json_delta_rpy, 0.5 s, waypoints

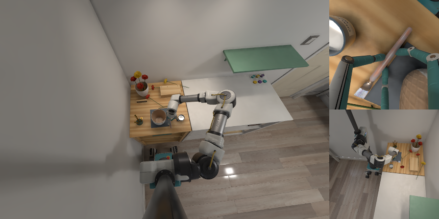R 427 -98 812, -2 0 -100, -8 100 0, 30, tips 0 -3 199, 25 19 200, -25 17 199. Base. Camera 71 -12 1854, 42 -3 -91, -8 -100 0

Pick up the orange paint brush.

{"arm": {"position": {"x": -1.6, "y": -0.2, "z": 15.4}, "rotation": {"roll": -0.1, "pitch": 0.5, "yaw": 0.0}, "grip": 0.19, "thumb": {"thumb_x": 0.0, "thumb_y": 18.1, "thumb_z": -8.2}, "index": {"index_x": 0.0, "index_y": -17.9, "index_z": -2.0}, "middle": {"middle_x": -2.0, "middle_y": -11.9, "middle_z": 0.8}}, "base": {"forward": 0.1, "left": -0.1, "turn_left": 0.0}}
